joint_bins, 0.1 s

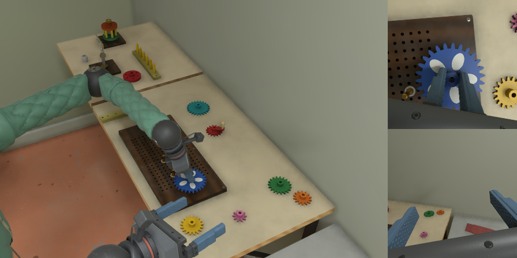R joints 45 60 0 134 -119 65 16, 651 -360 425, 93 37 -7, 37 -90 25, 110. L joints 85 37 -77 113 -110 92 66, 761 57 79, 35 -5 -94, -14 -99 0, 20. Torso joints 533. Base. Camera 475 -868 1121, 23 72 -65, 95 -30 1

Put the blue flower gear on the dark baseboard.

128 128 128 128 128 128 128 255 127 128 128 128 127 128 128 0 128 128 128 128
